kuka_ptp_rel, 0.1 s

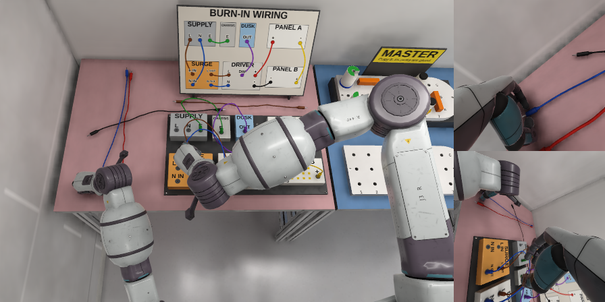R joints 114 15 -112 116 48 -82 69, 607 94 228, 26 -42 -87, 85 52 0, 33, tips 21 31 153, 34 84 155, 9 85 155. L joints 30 16 2 93 -19 -96 57, 686 456 -6, -1 1 -100, -39 -92 0, 10, tips 24 -36 133, 26 -80 135, 9 -54 93. Torso joints 552. Base. Camera 216 198 1201, 38 -18 -91, -28 -96 7

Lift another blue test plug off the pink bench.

R: PTP_REL {A1 0.00, A2 0.00, A3 0.00, A4 -0.05, A5 0.01, A6 0.04, A7 -0.04}
R: GRIP(32.9)
L: PTP_REL {A1 -0.05, A2 0.08, A3 0.06, A4 0.04, A5 0.27, A6 0.18, A7 -0.32}
L: GRIP(10.2)
